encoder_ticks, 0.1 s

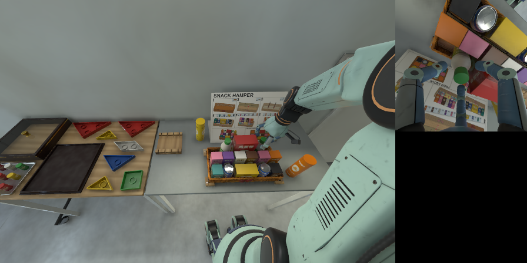R joints 27 9 117 12 43 -118, 367 -169 968, 7 4 -100, 12 99 5, 61, tips 0 -39 147, 33 19 147, -33 19 147. Torso joints 248. Base. Camera 50 199 1490, 62 -9 -78, -14 -99 0
2353,2155,3383,2185,2539,701,61,0,-39,147,33,19,147,-33,19,147,248,0,0,2048

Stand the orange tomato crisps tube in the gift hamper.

2378,2127,3368,2177,2587,689,61,0,-39,147,34,19,147,-33,19,147,248,0,0,2048
